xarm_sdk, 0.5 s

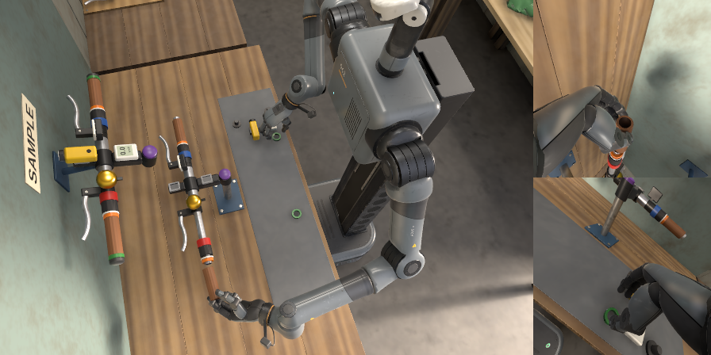R 254 -181 913, -4 5 -100, 99 12 -4, 44, tips 17 16 123, 26 76 125, 6 77 125, -13 41 66. L 580 355 1018, 62 -70 36, -50 -1 86, 25, tips 17 -26 124, 25 -67 125, 6 -67 124, -14 -43 56. Base. Camera 521 539 2210, -13 -39 -91, -97 25 3
right.set_servo_cartesian([254.5, -181.2, 912.9, -177.9, -3.0, 96.7])
right.set_gripper_position(391)
right.move_thumb(16.7, 16.2, 123.1)
right.move_index(26.2, 76.5, 124.5)
right.move_middle(5.6, 77.4, 124.8)
right.move_ring(-13.1, 40.6, 66.3)
left.set_servo_cartesian([580.1, 354.9, 1018.0, 67.6, -20.8, 49.8])
left.set_gripper_position(222)
left.move_thumb(16.8, -25.5, 123.6)
left.move_index(25.4, -67.5, 124.6)
left.move_middle(5.6, -66.7, 124.5)
left.move_ring(-13.6, -43.0, 56.2)
base.move(0.0, 0.0, 0.0)

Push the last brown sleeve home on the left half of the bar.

right.set_servo_cartesian([246.4, -190.1, 907.8, -180.2, -0.3, 99.1])
right.move_thumb(16.6, 16.4, 123.1)
right.move_index(26.4, 76.8, 125.2)
right.move_middle(5.6, 77.4, 125.0)
right.move_ring(-13.3, 40.6, 66.4)
left.set_servo_cartesian([580.3, 354.1, 1017.9, 67.7, -21.0, 49.8])
left.set_gripper_position(85)
left.move_thumb(18.9, -43.1, 119.3)
left.move_index(24.4, -58.4, 122.4)
left.move_middle(5.6, -57.7, 121.5)
left.move_ring(-13.4, -43.1, 56.3)
